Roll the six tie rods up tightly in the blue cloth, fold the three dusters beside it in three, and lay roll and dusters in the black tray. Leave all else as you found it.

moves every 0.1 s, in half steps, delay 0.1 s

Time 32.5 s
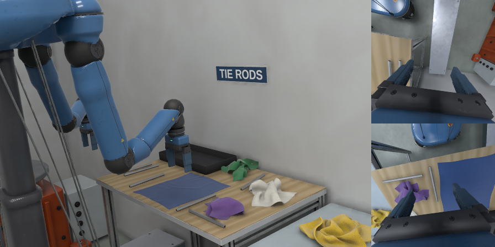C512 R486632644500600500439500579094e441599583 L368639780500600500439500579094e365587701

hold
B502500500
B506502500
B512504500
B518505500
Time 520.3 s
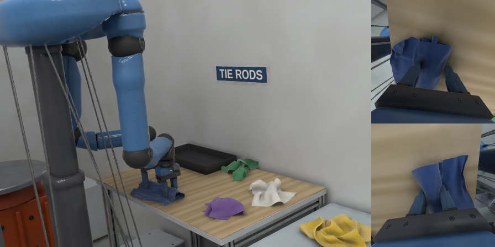C512 R472672675500600500421500439035e454601598 L452668702500600500579500561062e374600685

L501508498
hold
hold
hold
L500504500
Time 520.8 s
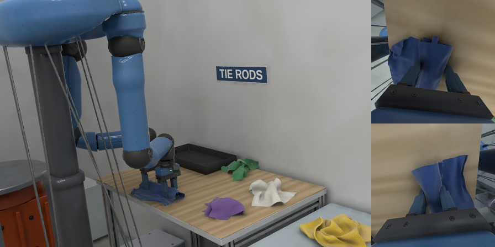C512 R472672675500600500421500439035e454601598 L452670701500600500579500561062e375600685

L500508500
L502510501
L502508501500500500495
L498504499
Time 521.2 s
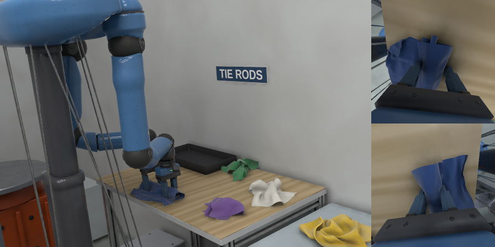C512 R472672675500600500421500439035e454601598 L452672702500600500579500561062e375600685

hold
hold
L500500500500500500495
hold
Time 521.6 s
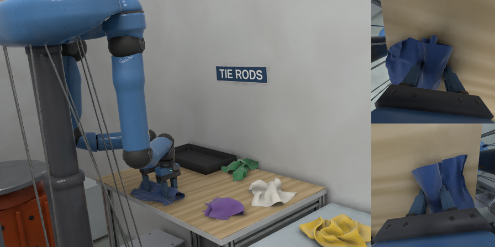C512 R472672675500600500421500439035e454601598 L452672701500600500579500561057e375600685

L500500500500500500495
hold
hold
hold
L500500500501500498495
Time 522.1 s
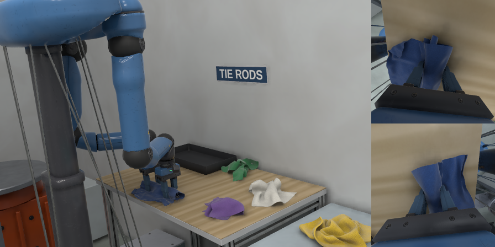C512 R472672675500600500421500439035e454601598 L452672701500600500579500561047e375600685

hold
hold
hold
L500500500500500500495
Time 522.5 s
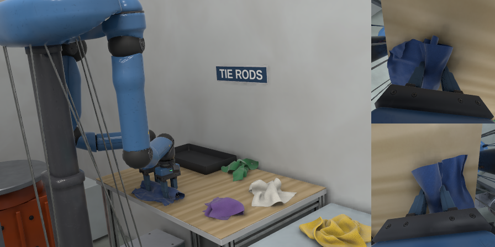C512 R472672675500600500421500439035e454601598 L452672701500600500579500561042e374600685

hold
hold
L502502501500500500495
hold
